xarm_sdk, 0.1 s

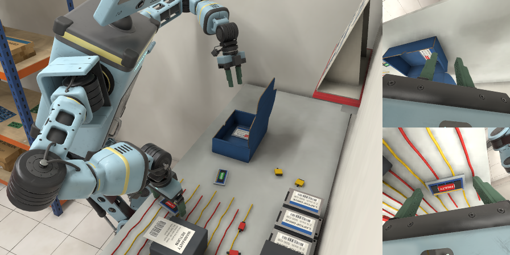R 306 -324 22, 12 18 -98, -83 56 0, 102. L 484 248 157, 23 -26 -94, 76 65 1, 36. Base. Camera 477 -1034 806, -11 82 -57, 99 14 -1
right.set_servo_cartesian([306.0, -324.2, 21.9, 179.9, 12.2, -123.8])
right.set_gripper_position(791)
left.set_servo_cartesian([483.7, 248.3, 156.7, 179.5, 20.1, 130.3])
left.set_gripper_position(280)
base.move(0.0, 0.0, 0.0)

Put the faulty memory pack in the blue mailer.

right.set_servo_cartesian([306.9, -322.3, 12.8, 180.0, 12.3, -123.9])
left.set_servo_cartesian([483.7, 248.4, 157.1, 179.5, 20.2, 130.3])
